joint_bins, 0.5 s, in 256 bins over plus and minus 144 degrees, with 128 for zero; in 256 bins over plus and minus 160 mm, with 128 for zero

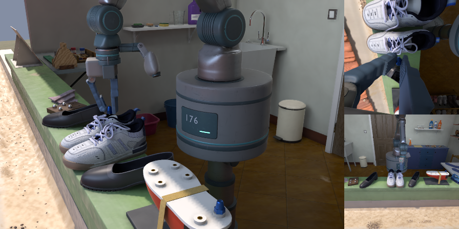R joints 16 25 126 -1 29 -62, 434 -117 167, -2 -1 -100, -74 67 1, 13. Torso joints 327. Base. Camera 1060 598 470, -74 -59 -33, -62 79 -1

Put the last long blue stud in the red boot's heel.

113 131 120 128 133 109 29 128 128 128 128
